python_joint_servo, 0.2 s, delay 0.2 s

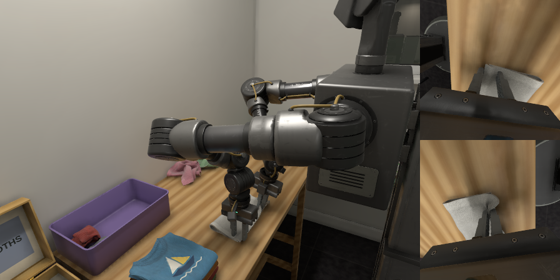R joints 86 -5 -127 121 -66 -30 126, 345 -61 21, 18 0 -98, -98 3 -18, 6. L joints 84 12 -123 123 -63 -23 106, 340 131 18, 0 0 -100, 100 -2 0, 29. Torso joints 756. Base. Camera -9 794 662, 52 -77 -37, -83 -55 -4
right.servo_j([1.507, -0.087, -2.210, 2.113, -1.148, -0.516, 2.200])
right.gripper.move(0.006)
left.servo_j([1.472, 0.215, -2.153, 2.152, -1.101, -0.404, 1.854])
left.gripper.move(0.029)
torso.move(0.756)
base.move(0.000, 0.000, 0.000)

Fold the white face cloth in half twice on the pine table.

right.servo_j([1.506, -0.087, -2.208, 2.105, -1.146, -0.504, 2.192])
left.servo_j([1.471, 0.216, -2.153, 2.145, -1.099, -0.404, 1.846])
left.gripper.move(0.025)
